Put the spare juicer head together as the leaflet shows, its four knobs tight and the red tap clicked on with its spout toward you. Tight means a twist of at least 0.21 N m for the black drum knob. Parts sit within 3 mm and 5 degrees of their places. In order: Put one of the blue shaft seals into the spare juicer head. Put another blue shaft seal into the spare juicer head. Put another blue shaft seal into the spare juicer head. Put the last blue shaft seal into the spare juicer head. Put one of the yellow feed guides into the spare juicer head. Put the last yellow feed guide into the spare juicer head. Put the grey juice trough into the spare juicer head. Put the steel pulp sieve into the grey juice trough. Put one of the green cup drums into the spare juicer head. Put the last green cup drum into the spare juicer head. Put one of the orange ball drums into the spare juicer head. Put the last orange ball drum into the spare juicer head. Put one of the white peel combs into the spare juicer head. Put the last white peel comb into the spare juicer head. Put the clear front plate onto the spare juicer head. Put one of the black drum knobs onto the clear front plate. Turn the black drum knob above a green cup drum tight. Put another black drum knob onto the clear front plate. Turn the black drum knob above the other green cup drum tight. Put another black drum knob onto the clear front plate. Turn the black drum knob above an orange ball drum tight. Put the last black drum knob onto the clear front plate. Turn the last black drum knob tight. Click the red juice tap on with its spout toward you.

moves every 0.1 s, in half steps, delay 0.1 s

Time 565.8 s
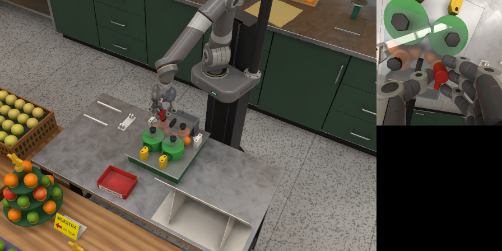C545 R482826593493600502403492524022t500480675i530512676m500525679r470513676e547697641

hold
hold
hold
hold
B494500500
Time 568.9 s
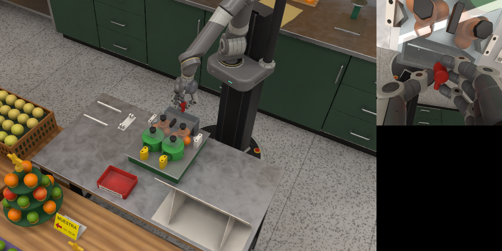C545 R506833616493600502404492526021t500481675i530508674m500525679r470511675e570699659

R501508499m500474490
R501510499500502500500r500494498
R500510500
R500510500
R500510500
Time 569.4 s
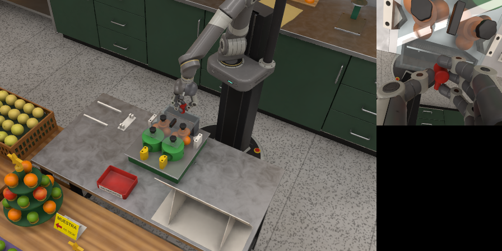C545 R506836616493600502404493528020t500481675i530504673m500525679r470510675e570700656

R500508500
R500508500
R500510500
R499510501
R499514501
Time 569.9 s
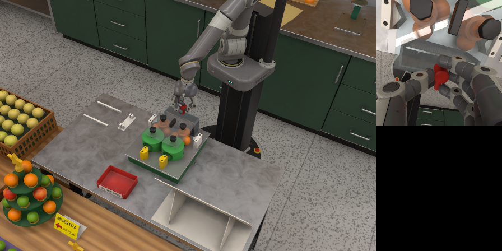C545 R506838616493600502404493528020t500481675i530504673m500525679r470510675e570700654

R499516499
Rt500523489m500479494
hold
hold
R497508500
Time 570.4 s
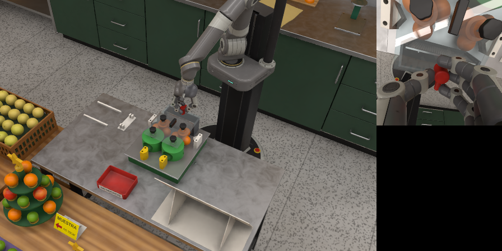C545 R506838616493600502404493528020t500482675i530504673m500525679r470510675e570701654

R497502500
R497498500
R497494500
R497492500
hold
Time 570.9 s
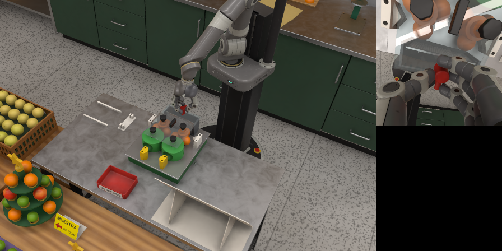C545 R506838616493600503404493528021t500481675i530504673m500525679r470510675e570700655

R497494500
hold
Rt500518492m500484495r500495498
R497496500t500506498m500494499r500498500
R497500500t500499500i500501500m500501500r500501500
Rt500498500i500502500m500502500r500502500
Rt500497500i500504501m500504500r500504500
Rt500497499i500505500m500504499r500505500
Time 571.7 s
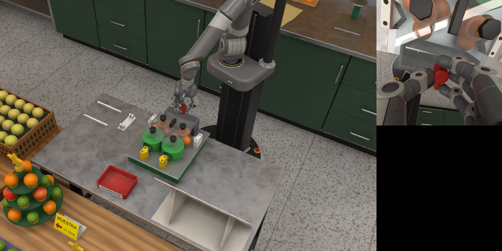C545 R506838616493600502404493528025t500478676i530505673m500527680r470511676e570700655

Rt500488500i500519503m500508499r500515502
Rt500487500i500520504m500504499r500515502
R500496500t500491500i500518504m500501499r500513502
R500472500t500497500i500510502r500507501
R501442501i500505501
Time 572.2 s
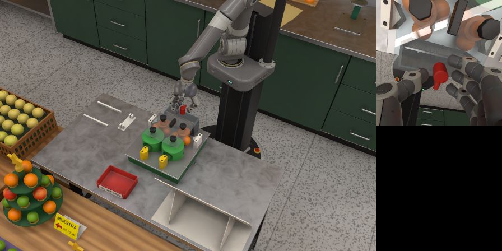C545 R506837616493600502404493528042t500467675i530526677m500532678r470528678e570699657

R501414504500500497500i500503501m500499500
R503398509499500493500m500499500r500501500
R503404509499500493500r500501500
R504422510500500492500
R503444506502500493500
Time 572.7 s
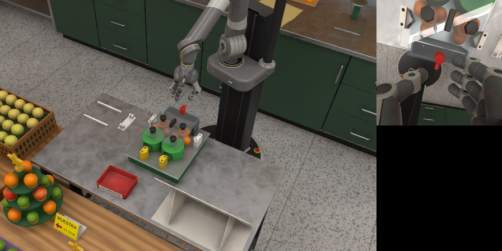C545 R506813618497600500404497528041t500467675i530530678m500531678r470530678e562694685

R501464504501500496500
R501482504
hold
hold
hold
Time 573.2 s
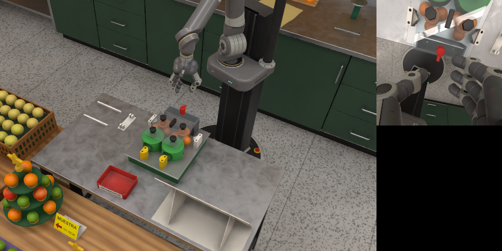C545 R507806619500600500404500528041t500467675i530530678m500531678r470530678e560694690

hold
hold
hold
hold
hold
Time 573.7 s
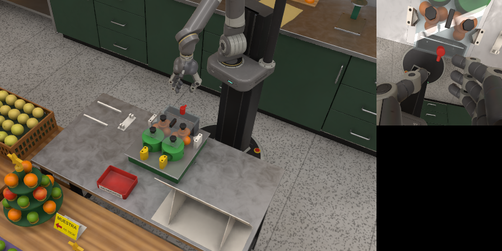C545 R507806618500600500404500528041t500467675i530530678m500531678r470530678e560694690

hold
hold
hold
hold
hold
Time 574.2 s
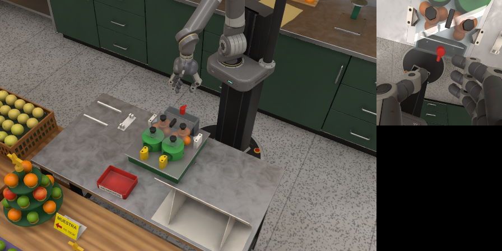C545 R507806618500600500404500528041t500467675i530530678m500531678r470530678e560694690

done
